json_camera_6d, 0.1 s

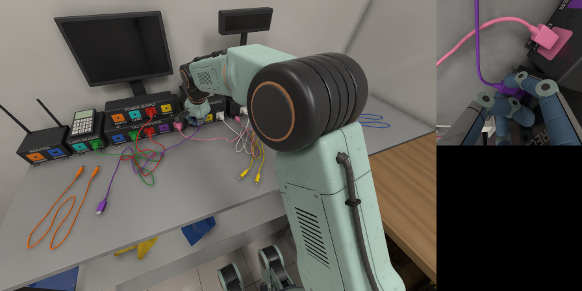R -85 -101 709, -9 39 91, -31 -89 35, 21, tips 0 24 107, 14 -8 142, -13 -7 142. Base. Head -21 47. Camera 491, 0 -68 -73
{"arm": {"position": [-0.085, -0.101, 0.709], "rotation": [-0.947, 0.248, -0.204, -0.307, -0.885, 0.350], "gripper": 0.021, "thumb": [0.000, 0.024, 0.107], "index": [0.014, -0.008, 0.142], "middle": [-0.013, -0.007, 0.142]}, "base": [0.000, 0.000, 0.000], "head": [-0.360, 0.820]}

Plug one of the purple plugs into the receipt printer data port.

{"arm": {"position": [-0.087, -0.103, 0.716], "rotation": [-0.947, 0.248, -0.204, -0.307, -0.885, 0.350], "gripper": 0.006, "thumb": [0.000, 0.025, 0.108], "index": [-0.010, -0.001, 0.132], "middle": [0.011, -0.002, 0.131]}, "base": [0.000, 0.000, 0.000], "head": [-0.360, 0.820]}
